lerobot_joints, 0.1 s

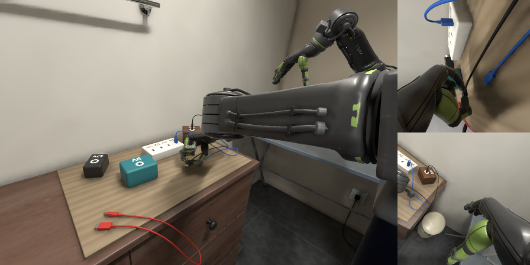R joints 70 67 -32 124 -105 104 -135, 413 -305 314, 0 0 -100, 100 0 0, 96, tips 15 -12 123, 21 106 124, 4 106 125, -13 107 122, -28 104 102. L joints 75 -7 -104 52 -139 110 -113, 535 85 41, -29 68 -67, -92 -39 0, 4, tips 18 -33 106, 20 -61 108, 6 -44 62, -10 -42 56, -22 -41 51. Torso joints 403. Base. Camera 125 431 378, 67 -64 -38, -67 -74 5
{"right_j1.pos": 70.0, "right_j2.pos": 66.7, "right_j3.pos": -31.9, "right_j4.pos": 124.3, "right_j5.pos": -104.5, "right_j6.pos": 103.5, "right_j7.pos": -134.7, "right_grip.pos": 100, "right_thumb_x.pos": 15.0, "right_thumb_y.pos": -12.0, "right_thumb_z.pos": 123.1, "right_index_x.pos": 21.1, "right_index_y.pos": 105.6, "right_index_z.pos": 124.2, "right_middle_x.pos": 4.0, "right_middle_y.pos": 106.3, "right_middle_z.pos": 125.3, "right_ring_x.pos": -12.5, "right_ring_y.pos": 106.7, "right_ring_z.pos": 121.6, "right_little_x.pos": -28.1, "right_little_y.pos": 104.3, "right_little_z.pos": 102.2, "left_j1.pos": 75.3, "left_j2.pos": -7.4, "left_j3.pos": -103.6, "left_j4.pos": 52.0, "left_j5.pos": -138.7, "left_j6.pos": 110.0, "left_j7.pos": -112.7, "left_grip.pos": 4, "left_thumb_x.pos": 17.9, "left_thumb_y.pos": -33.2, "left_thumb_z.pos": 105.6, "left_index_x.pos": 20.0, "left_index_y.pos": -60.6, "left_index_z.pos": 108.3, "left_middle_x.pos": 6.1, "left_middle_y.pos": -44.4, "left_middle_z.pos": 62.3, "left_ring_x.pos": -10.3, "left_ring_y.pos": -41.9, "left_ring_z.pos": 56.2, "left_little_x.pos": -21.7, "left_little_y.pos": -41.4, "left_little_z.pos": 50.7, "t1.pos": 402.5, "forward.pos": 0.0, "left.pos": 0.0, "turn_left.pos": 0.0}

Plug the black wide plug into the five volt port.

{"right_j1.pos": 70.1, "right_j2.pos": 66.6, "right_j3.pos": -31.9, "right_j4.pos": 124.4, "right_j5.pos": -104.5, "right_j6.pos": 103.6, "right_j7.pos": -134.7, "right_grip.pos": 100, "right_thumb_x.pos": 14.9, "right_thumb_y.pos": -12.0, "right_thumb_z.pos": 123.1, "right_index_x.pos": 21.1, "right_index_y.pos": 105.6, "right_index_z.pos": 124.3, "right_middle_x.pos": 3.9, "right_middle_y.pos": 106.3, "right_middle_z.pos": 125.3, "right_ring_x.pos": -12.6, "right_ring_y.pos": 106.7, "right_ring_z.pos": 121.6, "right_little_x.pos": -28.2, "right_little_y.pos": 104.3, "right_little_z.pos": 102.2, "left_j1.pos": 77.2, "left_j2.pos": -2.8, "left_j3.pos": -101.1, "left_j4.pos": 58.6, "left_j5.pos": -138.2, "left_j6.pos": 107.5, "left_j7.pos": -110.1, "left_grip.pos": 0, "left_thumb_x.pos": 18.7, "left_thumb_y.pos": -44.1, "left_thumb_z.pos": 100.2, "left_index_x.pos": 20.8, "left_index_y.pos": -48.5, "left_index_z.pos": 101.4, "left_middle_x.pos": 6.1, "left_middle_y.pos": -43.9, "left_middle_z.pos": 62.7, "left_ring_x.pos": -10.1, "left_ring_y.pos": -41.8, "left_ring_z.pos": 56.3, "left_little_x.pos": -21.2, "left_little_y.pos": -41.4, "left_little_z.pos": 50.5, "t1.pos": 402.6, "forward.pos": -0.1, "left.pos": 0.1, "turn_left.pos": 0.0}
